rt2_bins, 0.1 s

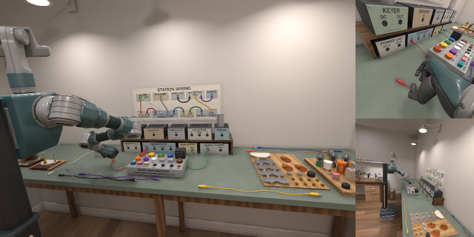R 500 4 56, 41 20 -89, 47 -88 2, 12, tips 17 28 106, 17 66 108, 7 43 74, -10 40 66, -22 39 59. Base. Camera -454 -697 529, 95 21 -21, 21 -98 -6

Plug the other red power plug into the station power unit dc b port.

0 133 131 123 128 128 119 222 128 128 128 128 128 128 128 128 128 128 128 128 128 128 128 128 128 128
